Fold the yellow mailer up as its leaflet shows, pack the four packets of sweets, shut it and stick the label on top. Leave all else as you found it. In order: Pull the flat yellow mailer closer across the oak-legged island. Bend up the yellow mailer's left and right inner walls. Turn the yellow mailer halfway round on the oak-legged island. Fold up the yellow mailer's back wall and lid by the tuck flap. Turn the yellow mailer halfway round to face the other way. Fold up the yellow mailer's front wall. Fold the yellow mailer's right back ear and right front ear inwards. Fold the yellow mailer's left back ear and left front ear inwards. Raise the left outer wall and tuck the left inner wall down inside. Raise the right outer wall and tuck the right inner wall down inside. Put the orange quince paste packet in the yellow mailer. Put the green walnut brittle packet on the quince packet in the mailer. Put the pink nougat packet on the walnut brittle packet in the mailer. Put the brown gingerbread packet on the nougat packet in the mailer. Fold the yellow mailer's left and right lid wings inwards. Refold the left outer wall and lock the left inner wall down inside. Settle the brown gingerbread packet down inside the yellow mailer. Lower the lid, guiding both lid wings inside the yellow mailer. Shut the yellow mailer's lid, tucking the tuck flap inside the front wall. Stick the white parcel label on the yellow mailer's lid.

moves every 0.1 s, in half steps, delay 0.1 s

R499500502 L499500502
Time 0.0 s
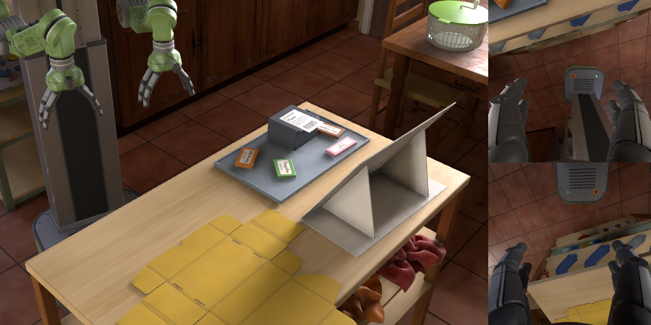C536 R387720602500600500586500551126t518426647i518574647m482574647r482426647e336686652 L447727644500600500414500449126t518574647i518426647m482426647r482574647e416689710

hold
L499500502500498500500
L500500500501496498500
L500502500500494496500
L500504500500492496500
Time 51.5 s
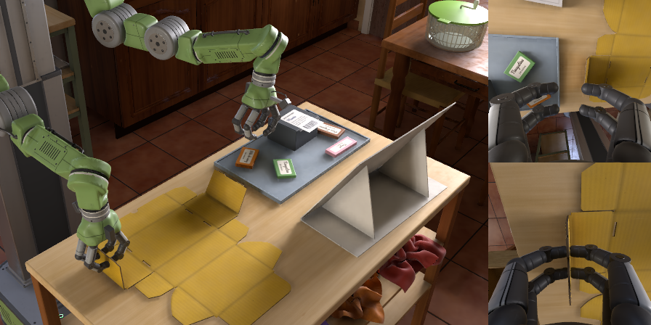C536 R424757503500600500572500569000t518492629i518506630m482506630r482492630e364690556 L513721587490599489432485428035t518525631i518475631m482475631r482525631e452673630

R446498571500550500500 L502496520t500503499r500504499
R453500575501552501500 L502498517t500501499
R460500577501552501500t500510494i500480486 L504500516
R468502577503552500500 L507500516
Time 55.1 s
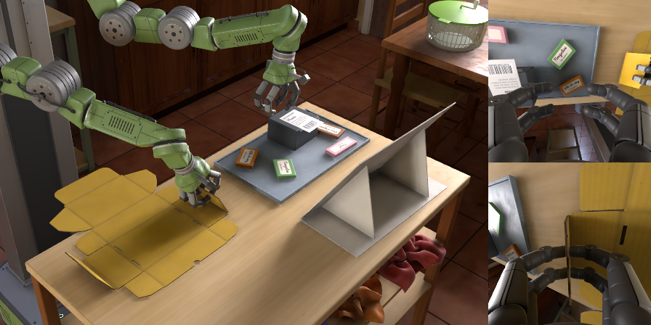C536 R480758566532588534440547435000t518492630i518506630m482506630r482492630e390679567 L526721615490599490433486428045t518530631i518470631m482470631r482530630e458672642

hold
hold
R494500500 L496498498
hold
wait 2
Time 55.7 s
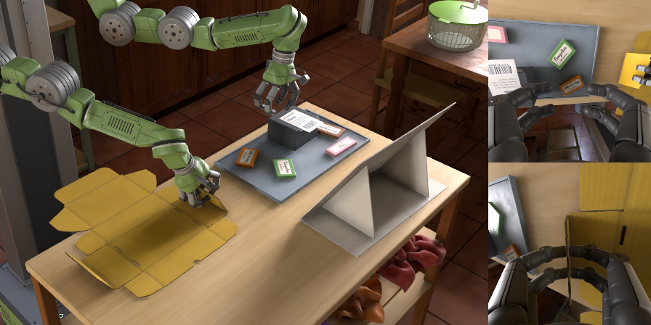C536 R480758566532588534440547435001t518490630i518507631m482507631r482491631e389679567 L526721615490599490433486428045t518530631i518470631m482470631r482530630e458672642

hold
Rt500506497i500490493m500489493r500512493
Rt500501500i500499500m500499500r500501500
Rt500499500i500501500m500501500r500499500
Rt500498500i500502500m500502500r500498500
Rt500498500i500502500m500502500r500498500
Rt500497500i500503500m500503500r500498500
Rt500491500i500510500m500509500r500491500
Rt500487500i500511500m500511500r500488500
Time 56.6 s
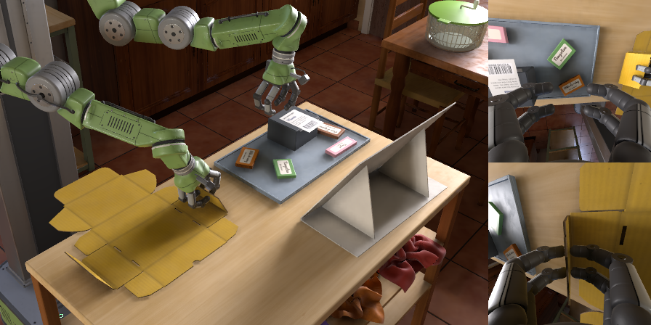C536 R480758566532588534440547435008t518486630i518511631m482511630r482487631e389679567 L526721615490599490433486428045t518530631i518470631m482470631r482530630e458672642

R496498498t500491500i500509500r500488499
Rt500498500i500505500r500492499
Rt500502500
Rt500503500r500502500
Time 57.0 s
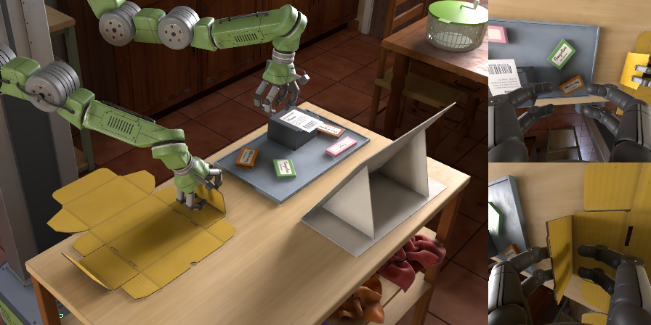C536 R480759566532588534440547435025t518479631i518520631m482520631r482475630e389679567 L526721615490599490433486428045t518530631i518470631m482470631r482530630e458672642

R494482500t500503500r500504501e497502500
R490454495e486506500
R488434490r500503500e480506499
R486428488e486500497 L494496500
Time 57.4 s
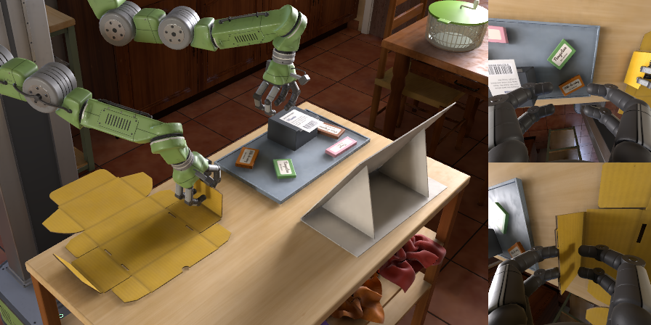C536 R478749565532588534440547435023t518481631i518520631m482520631r482479631e386680568 L526721615490599490433486428045t518530631i518470631m482470631r482530630e458672642

R483438488497488497500t500493500i500506500m500506500r500495500 L494496497
R479456484490468490500t500489500i500510500m500510500r500491500 L496498493
R475470482485454484500r500491500 L497502491
R472476479482450481500 L496502490
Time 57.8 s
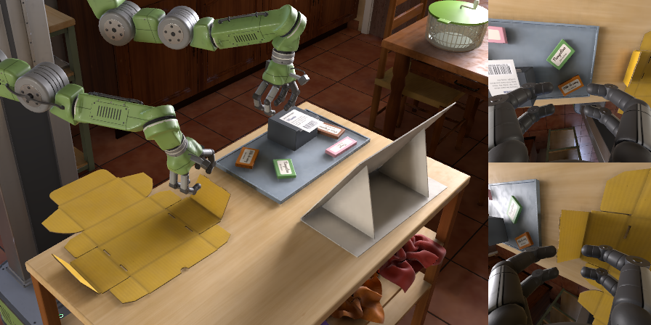C536 R475741562532588534457546422040t518472631i518528631m482527631r482472631e382680567 L526721614490599490433486428045t518530631i518470631m482470631r482530630e458672641

R472476479484450480500 L493500490499500501500
R472474479482450481500 L493498490
R471474481482450481500 L495500491
R471476481482452481500 L496500490
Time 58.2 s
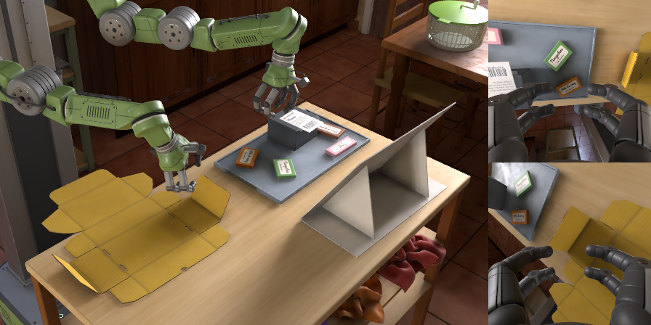C536 R469735557532588534496537407044t518470631i518530631m482530631r482470631e378681566 L525722612489599489433485428045t518530631i518470631m482470631r482530630e458672640

R471478478484452483500 L491504481497500500500
R471476475484450483500 L483510467494500503500
R464482468482450481500 L472516453494500505500
R456490459482450481500 L461518444493500507500
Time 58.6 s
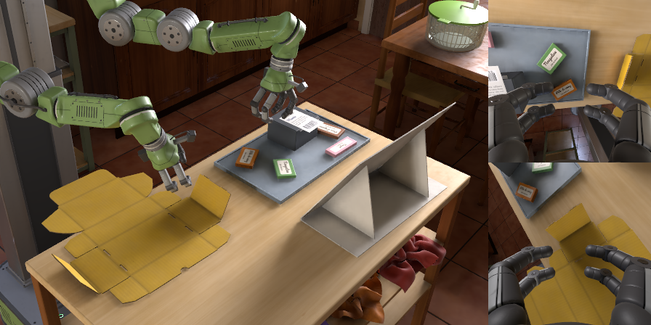C536 R463731552532588534534523409044t518470631i518530631m482530631r482470631e374683565 L522724605487598486433481428045t518530631i518470631m482470631r482530630e457672638

R448496450484450483500 L460516452493500507500
R445496445484452483500 L472508474
R445498445482452481500 L485502490496500501500
R445500445482450481500e481518480 L489502494e500500500
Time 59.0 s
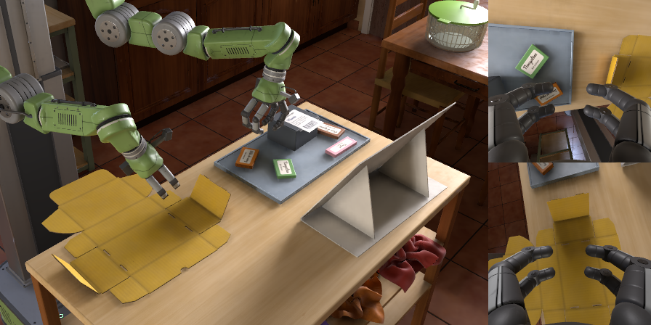C536 R451731539532588534570502429044t518470631i518530631m482530631r482470631e368685562 L516727598484597482434476429045t518530631i518470631m482470631r482530630e454674637

R444498443482450481500 L492502494499500501500
R444500443482450481500e492504486 L490502493499500501500e504508496
R446500443484450483500e492494486 L481508480496500504500e497514494
R445502442484450483500e496492484 L460524461491500508500e489520491
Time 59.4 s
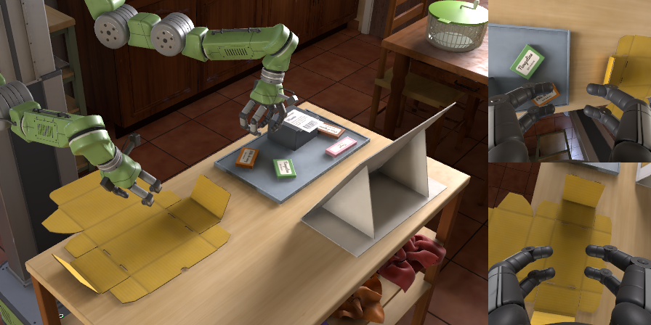C536 R439731526532588535590483461044t518470631i518530631m482530631r482470631e363687557 L513729594482596480434473430045t518530631i518470631m482470631r482530630e454675636

R451506442482452481500e495492483 L446538446487500512500e482524490
R455514444482452481500e495494486 L443548446485500514500e483530491
R461518444482450481500 L454544458487500512500
R463522444482450481500 L474530475490500510500
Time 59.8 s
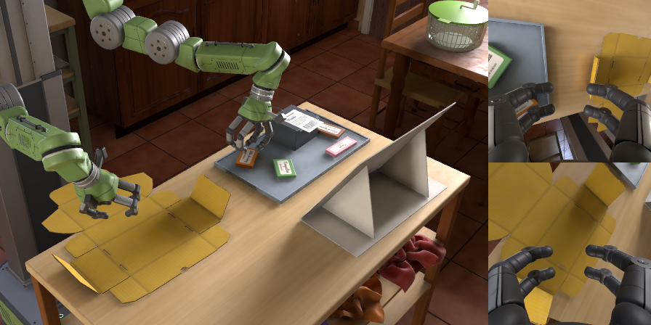C536 R430734514532588535594466498044t518470631i518530631m482530631r482470631e361686552 L503738584473592471437461433045t518530631i518470631m482470631r482530630e450681634

R463524444481450480500 L485518487493500504500
R463524444479450481500 L488514490494500503500
R463522444479452481500 L486514491496500504500
R465522445481452480500 L488512490496500504500
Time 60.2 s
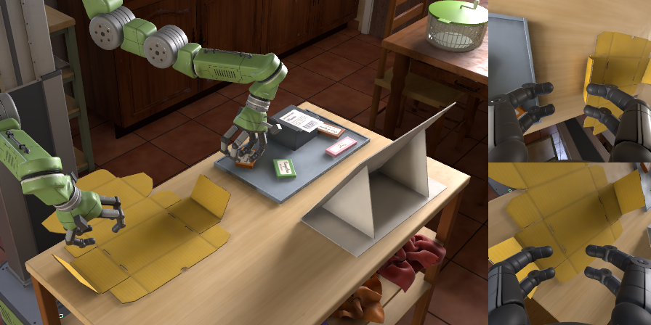C536 R424739503532588535584457532044t518470631i518530631m482530631r482470631e360689545 L501741581470590468438457434045t518530631i518470631m482470631r482530630e449683634

R465524445481452480500 L488512490496500504500
R463524444479452481500 L488514490496500504500
R471518458485462487500 L490512493
R485506481492482494500
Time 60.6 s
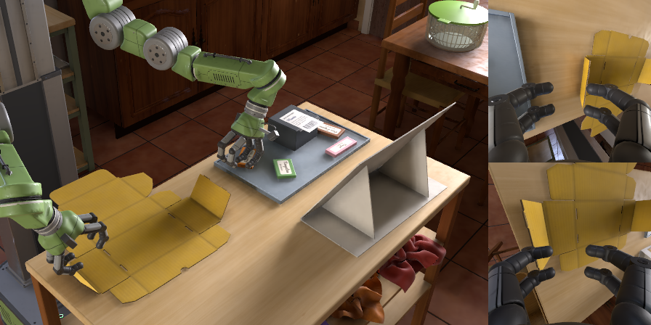C536 R417744491532588535561453564044t518470631i518530631m482530631r482470631e359689537 L499744579468588466440453435045t518530631i518470631m482470631r482530630e449684634

R496500498496496498500
hold
hold
hold
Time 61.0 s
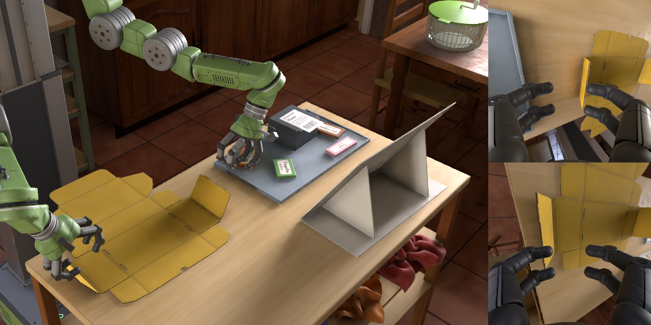C536 R417744491532588534560453565044t518470631i518530631m482530631r482470631e358690537 L499744579468588466440453435045t518530631i518470631m482470631r482530630e449684634

hold
R500498500 L499498501
L500498503
R500498503
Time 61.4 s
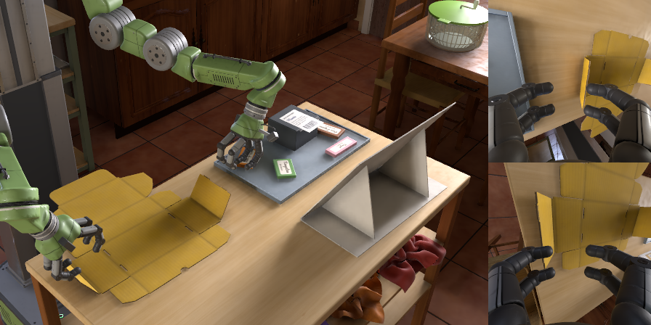C536 R417744491532588534560453565044t518470631i518530631m482530631r482470631e359690537 L499744579468588466440453435045t518530631i518470631m482470631r482530630e449684634

hold
hold
R479506501500502500500 L478508488
R459516500500504500500 L460516475499504501500
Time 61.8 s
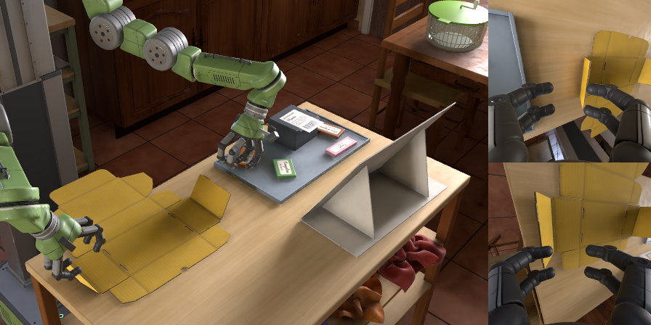C536 R414745491532588534561453564044t518470631i518530631m482530631r482470631e358690538 L496746577468588466440453436045t518530631i518470631m482470631r482530630e448685634

R453522500500504500500 L451518469
R456524500500504500500t500502500i500498500m500498500r500502500 L453520470499504499500t500498500i500502499m500502499r500498500
R470530506500504500500 L458528473501504499500t500496499i500504498m500504498r500497499
R488538514 L465534475t500498500i500502500m500501500r500498500
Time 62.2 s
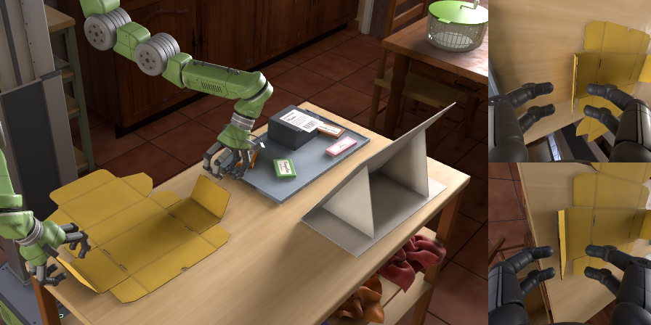C536 R407750491533588533563453562041t518471631i518529631m482528631r482471631e353694541 L488750571467589467437454437041t518528630i518471630m482472630r482528630e442689632

R505542517499500501500 L472542477501502499500
R512540516497500503500 L478546482
R508522512 L488528490
R504506507
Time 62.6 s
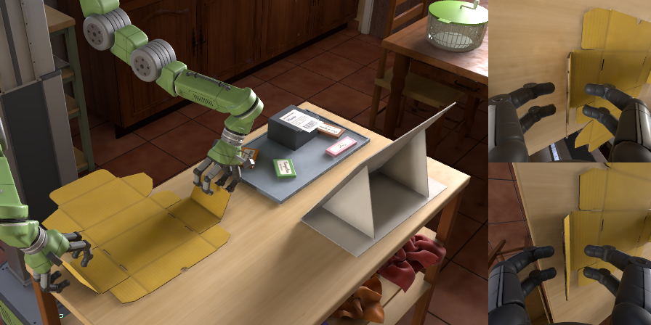C536 R409758494532589532563455563040t518472631i518528631m482528631r482472631e353698543 L483759567467589468437454438040t518528631i518472631m482472631r482528630e440692630

hold
R497498503t500502500i500497500m500497500r500503500 Lt500498500i500503500m500503500r500498500
Rt500504500i500495500m500495500r500505500 Lt500496500i500505500m500505500r500495500
Rt500504500i500495500m500495500r500505500 Li500505500m500505500
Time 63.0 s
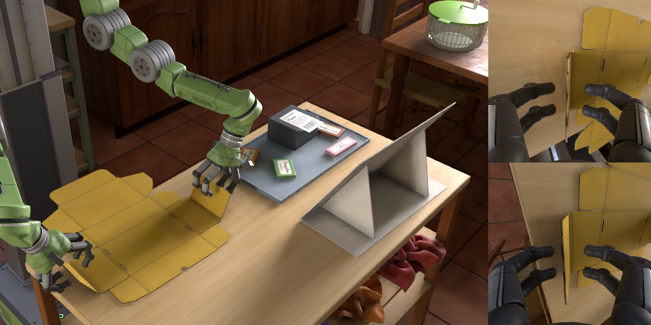C536 R409758494532589532563455563036t518474631i518526631m482526631r482474631e353698543 L483758567467589468437454438036t518526631i518474631m482474631r482526630e440692630

Rt500504500i500495500m500495500r500505500 Lt500497500i500505500m500505500r500495500
Ri500495500m500495500r500505500 Lt500498500i500505500m500505500r500495500
Rt500502500i500495500m500495500r500505500 Lt500498500i500505500m500505500r500495500
Rt500503500i500495500m500495500r500505500 Lt500497500i500505500m500505500r500495500
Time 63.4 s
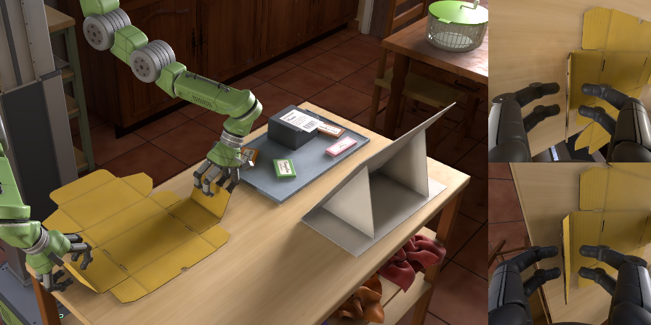C536 R409758494532589532563455563025t518478631i518519631m482519631r482481631e353698543 L483758567467589468437454438026t518522631i518481631m482481631r482519630e440692630

Rt500504500i500495500m500495500r500505500 Lt500496500i500505500m500505500r500495500
Rt500504500i500495500m500495500r500505500 Lt500496500i500505500m500505500r500495500
Rt500504500i500495500m500495500r500505500 Lt500496500i500505500m500505500r500495501
Rt500504500i500495500m500495500r500505500 Lt500496500i500505500m500505500r500495501
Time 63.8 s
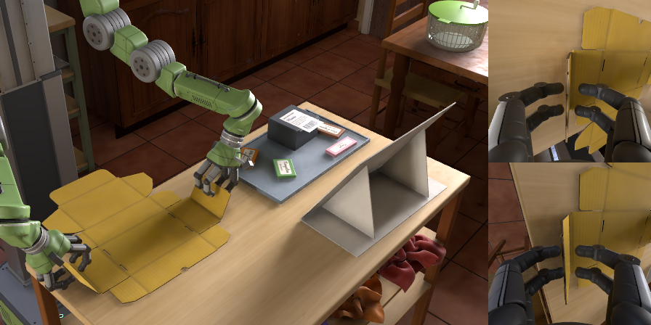C536 R409758494532589532563455563016t518482631i518514631m482514631r482486631e353698543 L483758567467589468437454438016t518518631i518486631m482486631r482514630e440692630

Rt500504500i500495500m500495500r500505500 Lt500496500i500505500m500505500r500495500
Rt500504500i500495500m500495500r500505500 Lt500496500i500505500m500505500r500494500
Rt500505500i500495500m500495500r500505500 Lt500496500i500505500m500505500r500494500
Rt500505500i500495500m500495500r500505500 Lt500495500i500506500m500505500r500495500
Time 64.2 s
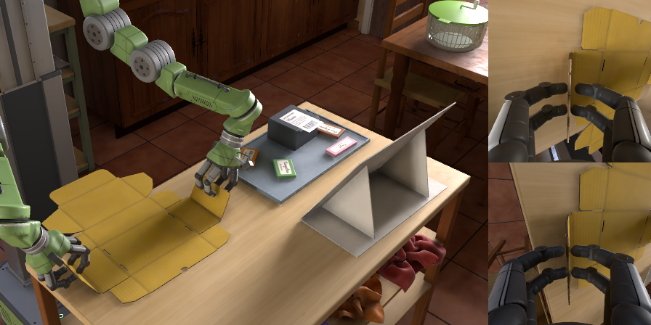C536 R409758494532589532563455563005t518487631i518508631m482508631r482491631e353698543 L483758567467589468437454438006t518513631i518491631m482491631r482508631e440692630

Rt500505500i500496500m500496500r500501500 Lt500495500i500501500m500501500r500499500
R503498503t500505499i500500499m500500499r500500499 L500498503t500495500i500500499m500500499r500500499
R517498506499498501500t500500499i500498498m500498498r500503498 L511498509501498499500t500495500
R534498509497498503500t500505496i500490494m500490494r500511494 L522498515503496497500t500498498i500506497m500505497r500494497
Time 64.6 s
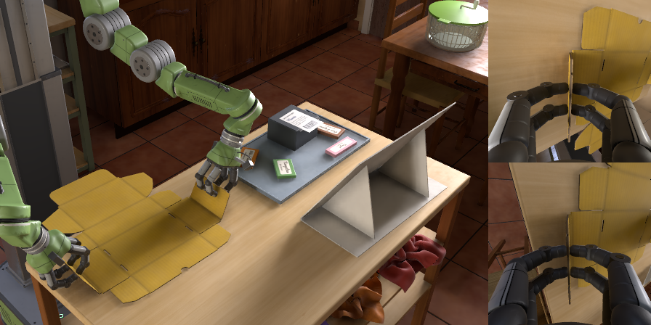C536 R411758494531590532563455563000t518491631i518507631m482507631r482491631e354698543 L485758568468589468437455437000t518507631i518491631m482491631r482508631e441692630

R542498512497496503500t500510492i500482488m500482488r500518488 L529498519503496494500t500494495i500515492m500514492r500486492
R543496514496496504500t500513490i500478484m500478484r500522484 L531498521503496494500t500489491i500522485m500521485r500480486
R542496512496496504500t500513491i500479485 L529498519503496497500t500488491i500522484m500522484r500478484
R538496511496496501500m500479485 L525498518503496497500t500488491
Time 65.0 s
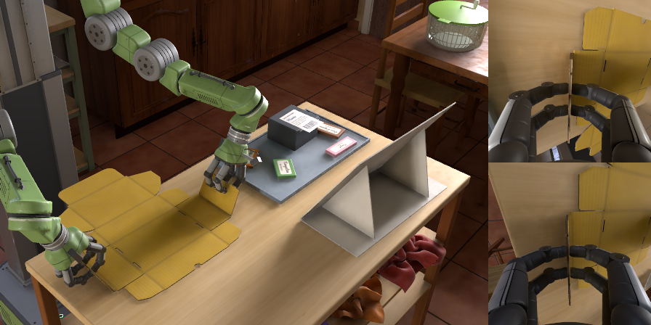C536 R419758496528591530563459566000t518492630i518506630m482506630r482491630e359696543 L491758572471591469438458434000t518507630i518493631m482493630r482507631e444690631

R522498509r500523484 L515498513
hold
R499498501500500500500
hold
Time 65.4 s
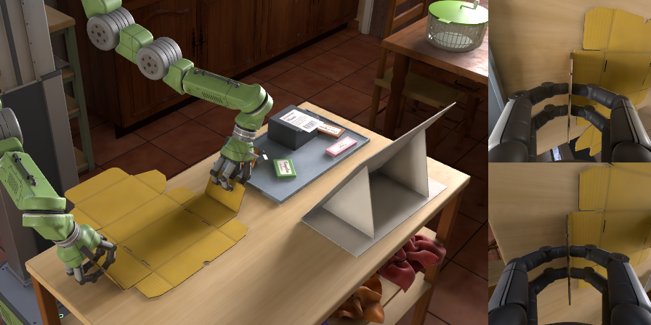C536 R423758497528591530562459567000t518492630i518506630m482506630r482492631e361696543 L493758573472591470438459433000t518507630i518493631m482493630r482507631e444690631

hold
hold
R496492504489500488500 L497492503489500488500
R494486505478500477500 L494484505478500477500e447542537
R490482510474500472500e474532533 L488482508474500472500e437550544
